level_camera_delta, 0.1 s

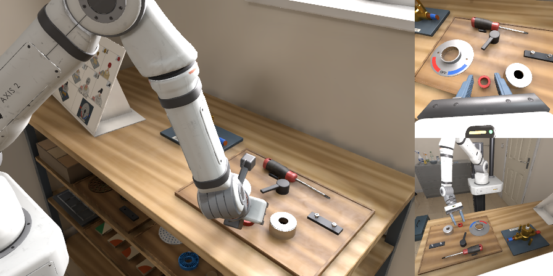R 88 596 656, 30 72 63, 91 -1 -42, 48. Base. Camera 639, 0 52 85, 100 1 0

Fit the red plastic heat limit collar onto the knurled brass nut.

R500512500500500500496 B500500500
